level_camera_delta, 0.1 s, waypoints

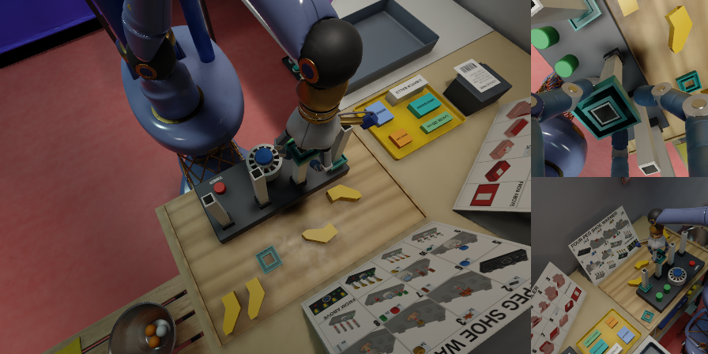R 58 480 257, -1 100 2, -50 1 -86, 50, tips 0 -37 146, 21 12 143, -32 19 147. Base. Camera 726, -6 92 40, 100 6 0

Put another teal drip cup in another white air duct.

R501550498527498515485t500509498i500500500m509487497 B500499500
